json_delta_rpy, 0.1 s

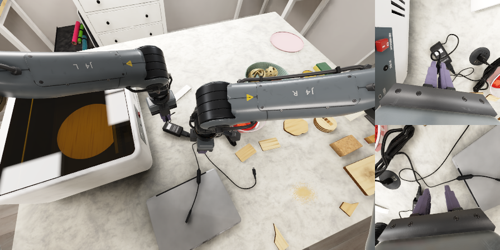R 400 -61 131, -1 0 -100, -100 4 1, 36. L 525 79 133, -3 -2 -100, 35 -94 1, 10. Base. Camera 223 -2 655, 45 -1 -89, -3 -100 0

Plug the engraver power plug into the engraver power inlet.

{"left": {"position": {"x": -1.1, "y": 3.6, "z": 3.4}, "rotation": {"roll": 0.2, "pitch": 0.4, "yaw": -5.4}, "grip": 0.06}}
